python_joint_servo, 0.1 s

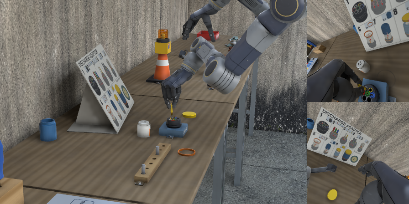R joints 43 66 -66 112 43 -98 49, 495 -164 1190, 0 0 -100, 100 0 0, 96, tips 15 -12 123, 21 106 124, 4 106 125, -13 107 122, -28 104 102. L joints -3 42 -58 69 -2 -103 101, 518 39 968, 0 1 -100, -64 -77 0, 0, tips 15 -38 124, 16 -54 126, 6 -45 63, -10 -43 56, -22 -42 51. Torso joints 751. Base. Camera -190 1706 1494, 41 -87 -27, -90 -43 1
right.servo_j([0.755, 1.159, -1.145, 1.962, 0.752, -1.711, 0.857])
right.gripper.move(0.096)
right.move_thumb(0.015, -0.012, 0.123)
right.move_index(0.021, 0.106, 0.124)
right.move_middle(0.004, 0.106, 0.125)
right.move_ring(-0.013, 0.107, 0.122)
right.move_little(-0.028, 0.104, 0.102)
left.servo_j([-0.060, 0.731, -1.012, 1.203, -0.036, -1.792, 1.757])
left.gripper.move(0.000)
left.move_thumb(0.015, -0.038, 0.124)
left.move_index(0.016, -0.054, 0.126)
left.move_middle(0.006, -0.045, 0.063)
left.move_ring(-0.010, -0.043, 0.056)
left.move_little(-0.022, -0.042, 0.051)
torso.move(0.751)
base.move(0.000, 0.000, 0.000)

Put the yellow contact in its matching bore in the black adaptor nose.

right.servo_j([0.755, 1.158, -1.146, 1.963, 0.751, -1.710, 0.858])
left.servo_j([-0.083, 0.741, -1.002, 1.181, -0.030, -1.784, 1.765])
left.move_thumb(0.017, -0.048, 0.121)
left.move_index(0.018, -0.044, 0.122)
left.move_ring(-0.010, -0.044, 0.056)
